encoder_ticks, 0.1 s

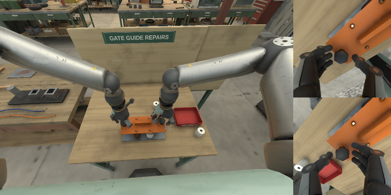R joints 101 29 -111 122 -71 0 127, 415 -112 967, 0 1 -100, 59 81 0, 50, tips 0 -34 145, 23 32 146, 0 34 147, -23 33 147. L joints 116 20 -130 123 -53 5 -129, 419 108 966, 1 0 -100, -71 -71 -1, 51, tips 0 35 145, 23 -33 147, 0 -34 147, -23 -33 147. Torso joints 802. Base. Camera 132 -5 1524, 64 -4 -77, -6 -100 0
3199,2380,784,3437,1235,2048,3498,50,0,-34,145,23,32,146,0,34,147,-23,33,147,3364,2280,575,3444,1445,2103,575,51,0,35,145,23,-33,147,0,-34,147,-23,-33,147,802,0,0,2048

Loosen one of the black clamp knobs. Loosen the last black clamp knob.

3199,2380,786,3436,1235,2048,3506,50,0,-35,145,23,32,146,0,34,147,-23,33,147,3365,2280,573,3445,1446,2103,565,51,0,36,145,23,-33,147,0,-33,147,-23,-32,147,802,0,0,2048
